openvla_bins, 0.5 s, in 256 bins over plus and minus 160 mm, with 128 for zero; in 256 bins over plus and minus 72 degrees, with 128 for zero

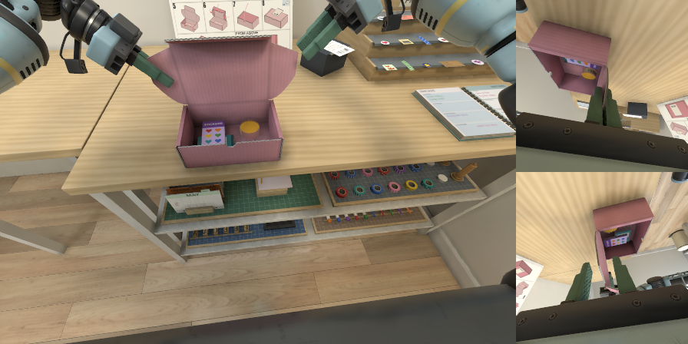R 98 -252 404, -68 51 53, 13 79 -59, 34. L -195 -200 429, 68 39 62, -10 -79 61, 2. Base. Camera 1161, 0 -60 -80

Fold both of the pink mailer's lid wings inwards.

120 134 135 128 128 128 78 128 128 128 128 128 128 0 128 128 128
